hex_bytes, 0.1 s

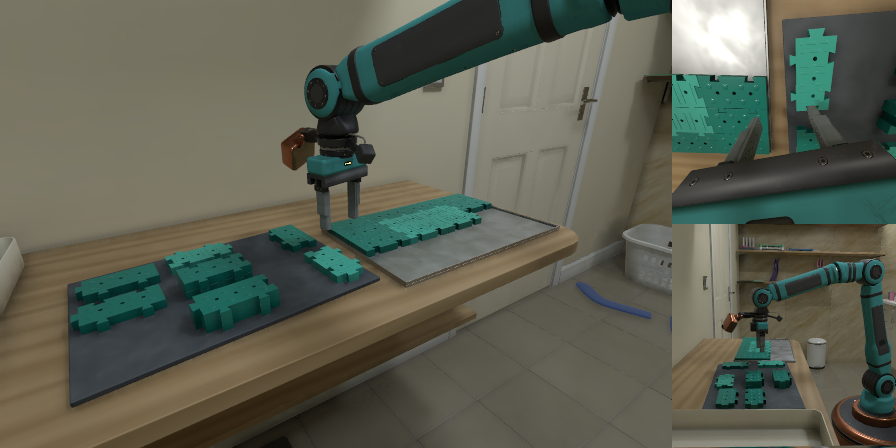R 2 235 643, 1 100 1, -71 1 -71, 65. Camera 316, -1 36 93, 100 2 0

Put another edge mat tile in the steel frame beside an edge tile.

73992A7F58038075D369C
